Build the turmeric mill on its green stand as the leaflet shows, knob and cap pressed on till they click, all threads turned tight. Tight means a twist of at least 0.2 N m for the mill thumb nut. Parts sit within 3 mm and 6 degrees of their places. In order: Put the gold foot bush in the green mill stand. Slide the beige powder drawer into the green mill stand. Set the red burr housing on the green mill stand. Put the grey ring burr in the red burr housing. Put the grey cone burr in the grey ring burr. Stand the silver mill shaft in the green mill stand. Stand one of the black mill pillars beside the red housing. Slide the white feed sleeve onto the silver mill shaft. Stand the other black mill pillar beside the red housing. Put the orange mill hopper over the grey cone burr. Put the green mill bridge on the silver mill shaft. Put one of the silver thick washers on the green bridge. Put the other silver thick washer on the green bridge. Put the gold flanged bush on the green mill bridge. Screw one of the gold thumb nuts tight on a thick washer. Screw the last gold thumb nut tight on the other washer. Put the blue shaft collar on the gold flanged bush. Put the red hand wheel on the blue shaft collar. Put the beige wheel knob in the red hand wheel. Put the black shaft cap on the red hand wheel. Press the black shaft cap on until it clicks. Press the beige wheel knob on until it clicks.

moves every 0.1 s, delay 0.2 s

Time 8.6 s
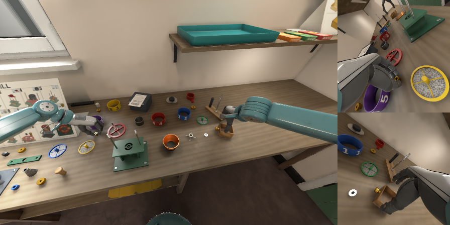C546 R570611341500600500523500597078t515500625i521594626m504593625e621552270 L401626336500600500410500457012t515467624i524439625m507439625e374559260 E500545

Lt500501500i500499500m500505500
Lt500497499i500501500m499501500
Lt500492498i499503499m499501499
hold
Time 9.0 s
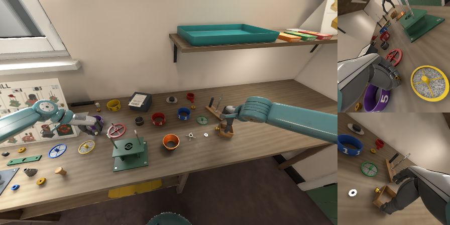C546 R570611341500600500523500597078t515500625i521594626m504593625e621552270 L401626336500600500410500457008t515465625i524442626m507443625e374559260 E500545

Li499504499m500502499
Lt501494498i499505499m500503499
hold
Li499505498
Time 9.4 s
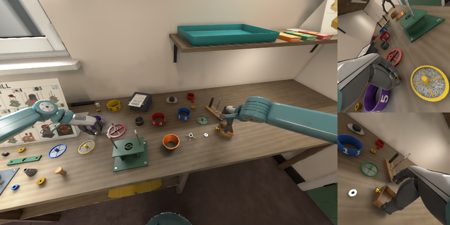C546 R570611341500600500523500597078t515500625i521594626m504593625e621552270 L401626336500600500410500457006t515463624i524441626m506443625e374559260 E500545

Lt501493498
R500504500
R501511501500501500500
R502518502
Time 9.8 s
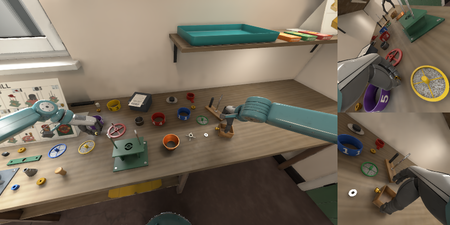C546 R570611341500600500523500597078t515500625i521594626m504593625e621552270 L401626336500600500410500457006t515464624i524442625m506444625e374559260 E500545

R501521501
R500519500 Lt501492498
R500515500 Lm500503499
R500509500
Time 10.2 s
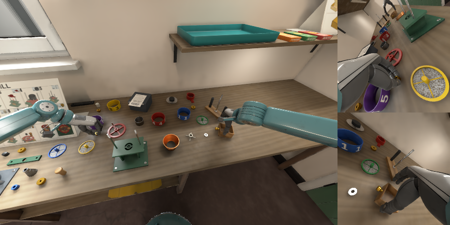C546 R571617341500600500524500597078t515500625i521594626m504593625e620554270 L401626336500600500410500457006t515463624i524442625m506444625e374559260 E500545

R500504500 Li499505498
Li499506498m500503498
Lt501491497
Rt500504500i500496500m500495500
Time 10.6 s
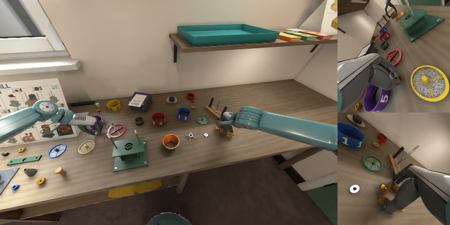C546 R571621341500600500524500597078t515500625i521594626m504593625e620556270 L401626336500600500410500457005t515463624i524442625m506444625e374559260 E500545

hold
Rt500504500i500496500m500495500
Rt500504500i500496500m500495500
Rt500504500i500496500m500495500
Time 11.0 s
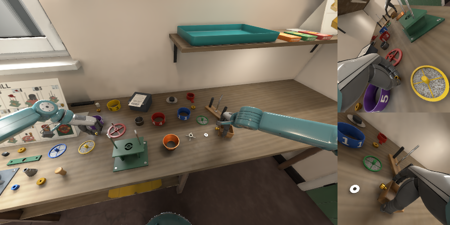C546 R571621341500600500524500597073t515503625i521591626m504590625e620556270 L401626336500600500410500457005t515463624i524442625m506444625e374559260 E500545

Rt500504500i500496500m500495500
Rt500504500i500496500m500495500
Rt500504500i500496500m500495500
Rt500504500i500496500m500495500
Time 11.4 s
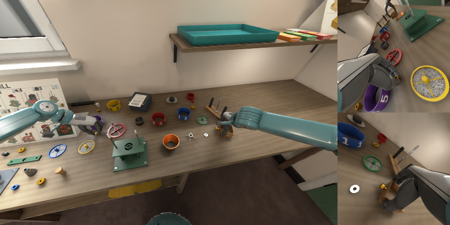C546 R571621341500600500524500597064t515507625i521586626m504584625e620556270 L401626336500600500410500457005t515463624i524442625m506444625e374559260 E500545

Rt500499500i500496500m500500499
Ri500495500m500501500
Ri500495500
Rt500503500i500499500m500499500
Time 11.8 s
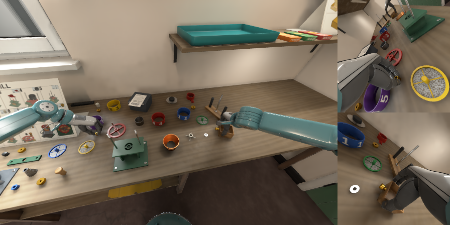C546 R571621341500600500524500597058t516509625i521582626m504581626e620556270 L401626336500600500410500457005t515463624i524442625m506444625e374559260 E500545

Rt500508500i500498500m500497500
Rt500511500i500497500
Rt500509500
Ri500495499m500496499
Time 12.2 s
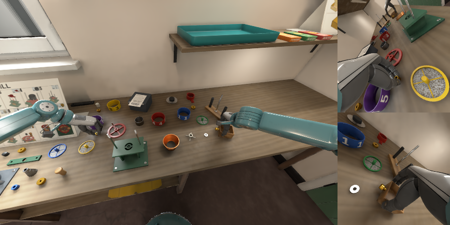C546 R571621341500600500524500597057t515510625i521581626m504581625e620556270 L401626336500600500410500457005t515463624i524442625m506444625e374559260 E500545

Ri500494499
hold
hold
R501491500 L500491500
R500483500 L501482500
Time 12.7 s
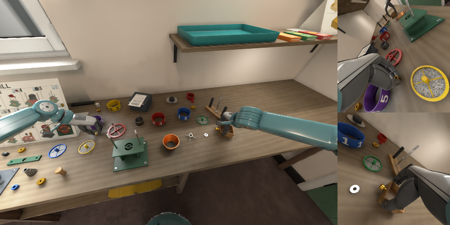C546 R571621341500600500524500597056t515509625i521580625m504581625e620556270 L401626336500600500410500457005t515463624i524442625m506444625e374559260 E500545

R499479499500496500500 L505477499500499500500
R496481498500491500500 L512478498499496500500
R493484497500486500500 L521478497499493500500t502492497m500503499
R490486495500482501500 L531478496500491500500
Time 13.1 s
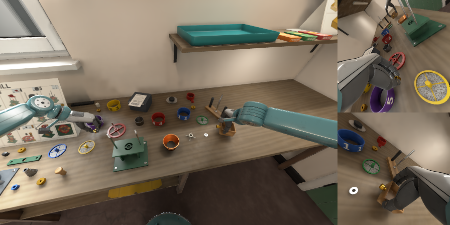C546 R571615341500600500520500598056t515509625i521580625m504581625e621554270 L402619336500600500410500456005t515463624i524442625m506444625e373557259 E500545

R488488494500481500500e506491494 L539477495500489500500
R487488494500481500500t501509500m500497500e504490496 L545475494500487500500e496488498
R486490494500481500500 L547474494500486500500
R486490494500481501500 L548474493500486499500
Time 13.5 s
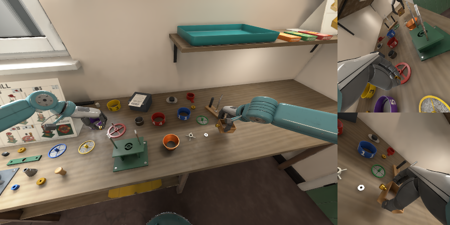C546 R566608339500600500492500600056t515509625i521580625m504581625e623549267 L418608334499600500419499442005t515463624i524442625m507444625e371552257 E500545

R486490494500482500500 L549475493500487499500
R486490494500482500500 L548476494500487499500
R486491493500481500500 L548477494500486499500
R486491493500481500500 L548477494500486499500
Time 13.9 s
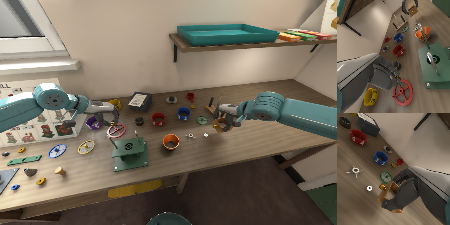C546 R560604336500600500466500594056t516509625i521580625m504581625e624548266 L438597331499600500431500427005t515463624i524442625m507444625e373550261 E500545

R486491493500481500500 L549476493500486500500
R485491494500481501500 L549476494500486500500e527494537
R486492494500481500500 L549476494500486499500
R486492493500481500500 L548477493500487499500
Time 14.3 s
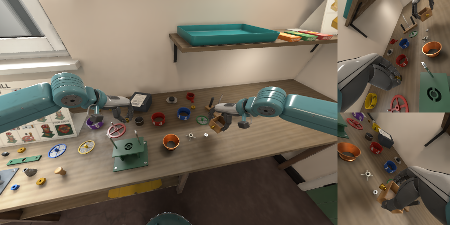C546 R555601333500600500444500583056t516509625i521580625m504581625e624546267 L456589329499600500445500417005t515463624i524442625m507444625e378550271 E500545

R486491493500481500500 L545478493499487500500
R485491493500482500500e496495507 L541480494499488500500
R486491493500482500500e495495508 L535483496500490500500
R486491493500481500500e494497509 L529486496500492500500
